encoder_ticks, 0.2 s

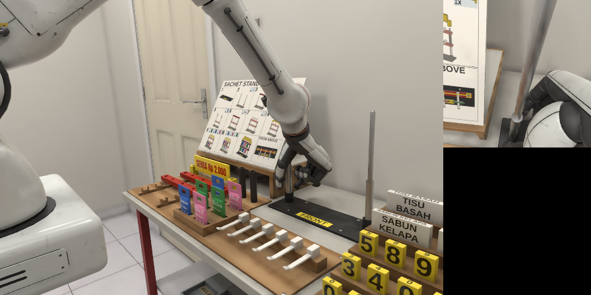R joints 3 47 94 55 19 -38, 749 77 59, -8 45 -89, 95 -23 -20, 21, tips 21 37 177, 21 97 178, 9 61 105, -14 58 93, -30 54 83. Torso joints 565. Base. Camera 89 -515 376, 57 79 -22, 80 -60 -7
2078,2580,3116,2674,2263,1618,21,21,37,177,21,97,178,9,61,105,-14,58,93,-30,54,83,565,0,0,2048

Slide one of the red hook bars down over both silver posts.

2083,2530,3107,2519,2332,1707,21,21,37,177,21,96,178,9,61,104,-14,57,94,-30,55,84,565,0,0,2048
